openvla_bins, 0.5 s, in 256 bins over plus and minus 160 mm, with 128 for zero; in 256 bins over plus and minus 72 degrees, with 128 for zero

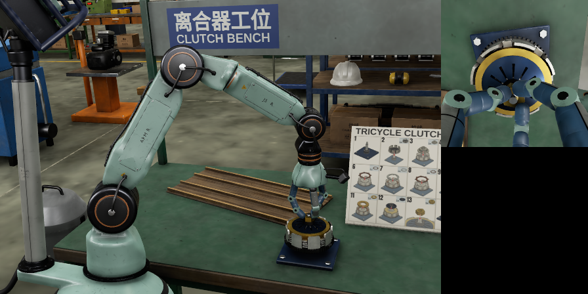R 239 177 1359, 7 94 34, -83 24 -49, 15, tips 0 -13 143, 14 -2 143, -10 17 145. Base. Camera 772, -7 -94 -34

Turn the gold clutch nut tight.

128 128 128 129 140 133 0 128 126 130 131 126 129 128 132 129 128 128 128
